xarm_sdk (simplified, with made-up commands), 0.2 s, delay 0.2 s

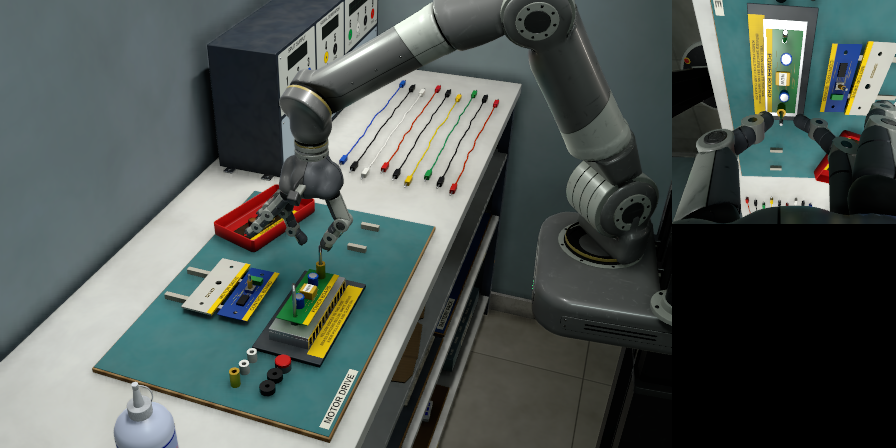R 574 80 176, 1 0 -100, 100 -10 0, 27, tips 0 -26 176, 30 116 165, 0 24 178, -30 120 161. Base. Camera 207 1214 992, 23 -80 -55, -96 -27 -1
arm.set_servo_cartesian([573.7, 79.9, 176.1, 179.7, -0.2, 84.3])
arm.set_gripper_position(149)
arm.move_thumb(0.0, -26.4, 176.1)
arm.move_index(30.3, 115.6, 164.7)
arm.move_middle(0.0, 23.6, 178.3)
arm.move_ring(-30.3, 120.4, 160.8)
base.move(0.0, 0.0, 0.0)

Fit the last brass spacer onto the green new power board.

arm.set_servo_cartesian([598.7, 162.2, 180.1, 180.0, 0.0, 84.4])
arm.set_gripper_position(151)
arm.move_thumb(0.0, -26.6, 176.0)
arm.move_index(30.3, 121.8, 159.2)
arm.move_middle(0.0, 23.6, 178.2)
arm.move_ring(-30.3, 125.2, 156.3)
